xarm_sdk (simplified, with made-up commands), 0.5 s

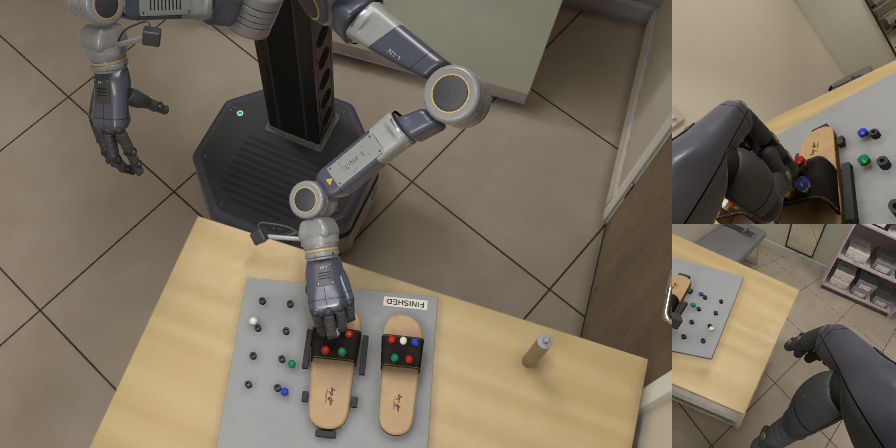R 437 39 287, -11 32 -94, 99 10 -8, 96, tips 15 -12 123, 21 106 124, 4 106 125, -13 107 122, -28 104 102. L 569 421 89, 44 29 -85, -71 -47 -53, 0, tips 21 -43 81, 19 -37 120, 6 -44 74, -10 -40 66, -22 -38 60. Camera 896 625 1382, -37 -19 -91, -42 91 -2
right.set_servo_cartesian([436.8, 38.8, 287.4, -174.9, -19.4, 94.2])
right.set_gripper_position(850)
right.move_thumb(14.9, -12.0, 123.1)
right.move_index(21.1, 105.6, 124.2)
right.move_middle(3.9, 106.3, 125.3)
right.move_ring(-12.6, 106.7, 121.6)
right.move_little(-28.2, 104.3, 102.2)
left.set_servo_cartesian([569.2, 421.3, 88.7, -148.2, 0.0, -56.0])
left.set_gripper_position(0)
left.move_thumb(20.7, -43.2, 80.5)
left.move_index(19.1, -37.5, 120.2)
left.move_middle(6.0, -43.8, 74.0)
left.move_ring(-10.0, -40.2, 66.3)
left.move_little(-22.2, -38.4, 59.8)

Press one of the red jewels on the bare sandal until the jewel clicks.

right.set_servo_cartesian([435.5, 37.8, 287.3, -174.9, -19.4, 94.2])
left.set_servo_cartesian([583.4, 429.9, 89.2, -148.3, 0.0, -56.0])
left.move_thumb(20.7, -43.8, 80.6)
left.move_index(17.4, -46.7, 124.5)
left.move_middle(6.0, -43.8, 73.9)
left.move_ring(-9.9, -40.0, 66.8)
left.move_little(-22.2, -38.4, 59.7)
